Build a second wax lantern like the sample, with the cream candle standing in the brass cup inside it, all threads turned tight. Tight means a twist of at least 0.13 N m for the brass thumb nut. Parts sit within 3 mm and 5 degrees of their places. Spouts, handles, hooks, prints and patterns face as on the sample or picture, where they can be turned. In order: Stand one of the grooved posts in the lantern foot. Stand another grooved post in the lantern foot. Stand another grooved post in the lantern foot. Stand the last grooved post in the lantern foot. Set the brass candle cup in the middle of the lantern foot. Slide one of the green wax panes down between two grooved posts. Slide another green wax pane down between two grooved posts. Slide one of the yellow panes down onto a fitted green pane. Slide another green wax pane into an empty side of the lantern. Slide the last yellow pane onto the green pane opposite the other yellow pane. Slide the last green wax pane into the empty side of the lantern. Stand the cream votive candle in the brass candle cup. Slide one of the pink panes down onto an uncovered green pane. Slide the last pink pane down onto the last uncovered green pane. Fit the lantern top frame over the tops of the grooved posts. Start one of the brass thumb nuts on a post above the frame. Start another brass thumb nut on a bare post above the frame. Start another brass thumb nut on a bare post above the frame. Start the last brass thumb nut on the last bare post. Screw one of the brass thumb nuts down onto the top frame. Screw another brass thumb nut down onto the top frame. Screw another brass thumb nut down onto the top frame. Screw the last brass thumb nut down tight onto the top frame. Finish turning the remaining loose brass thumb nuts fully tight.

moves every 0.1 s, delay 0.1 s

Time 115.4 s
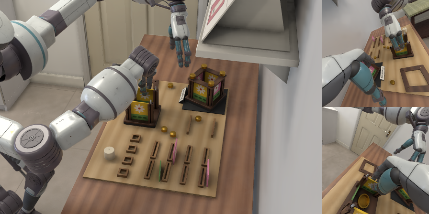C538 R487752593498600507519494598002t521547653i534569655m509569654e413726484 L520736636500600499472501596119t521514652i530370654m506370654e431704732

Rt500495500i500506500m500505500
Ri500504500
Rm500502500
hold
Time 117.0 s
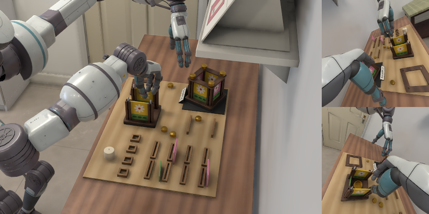C538 R491739569500600506562495579016t522540653i534576655m509576654e400713469 L520737635500600499472501596119t521514652i530370654m506370654e431704732

R509508451499518499500e475496476
R509510451499518500500e476497478
R508509450499518500500
R508510450499518500500
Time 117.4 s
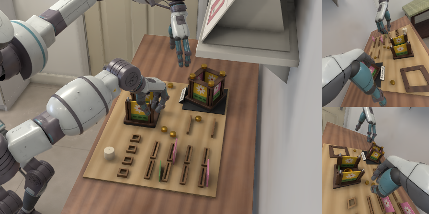C538 R495743548502600505580495559016t522540653i534576655m509576654e390711458 L520736636500600499472501596119t521514652i530370654m506370654e431704732

R509507451499519499500
R508509451499519500500e481497486
R508509451499518500500e482495488
R508510453499518500500
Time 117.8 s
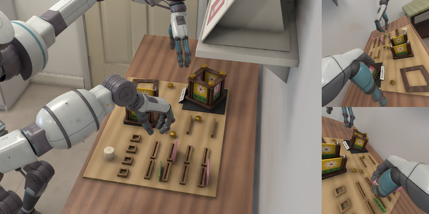C538 R499746526503600504594496535016t522540653i534576655m509576654e381711451 L520736635500600499472501596119t521514652i530370654m506370654e431705732

R507513455499518499500
R506521463499519500500
R505527473499518500500e493503495
R503530485499515500500
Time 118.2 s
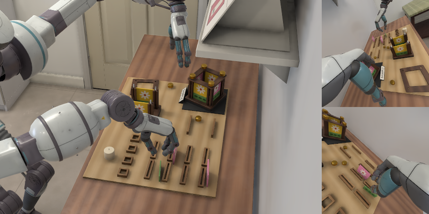C538 R502753508504600503600496508016t522540653i534576655m509576654e375712447 L520736635500600499472501596119t521514652i530370654m506370654e431704732

R501527494499512500500
R500517499499507500500
R500506500
hold
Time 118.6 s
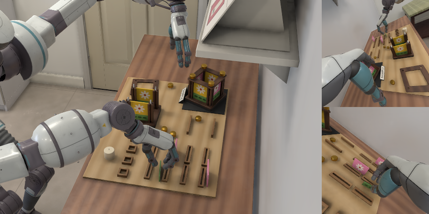C538 R502763506504600501600496493016t522540653i534576655m509576654e375714447 L520736636500600499472501596119t521514652i530370654m506370654e431704732

hold
R500505501500500499500
R500510501
R499512500
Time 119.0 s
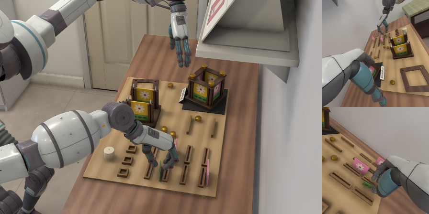C538 R502764506505600501600495493016t522540653i534576655m509576654e375715446 L520736636500600499472501596119t521514652i530370654m506370654e431704732

R500510500
R500510500e500500500
R500509500e500500500
R500505500
